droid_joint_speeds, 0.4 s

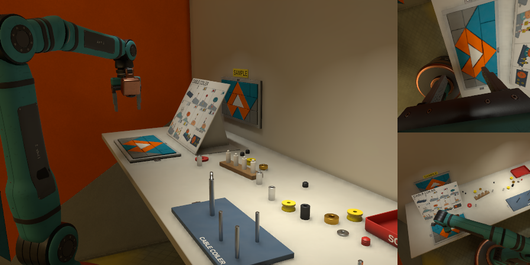R joints -28 -10 108 0 82 137, 496 232 178, 0 0 -100, 95 -33 0, 80. Camera -245 -1051 389, 64 74 -22, 75 -66 -3

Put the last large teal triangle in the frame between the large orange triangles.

done
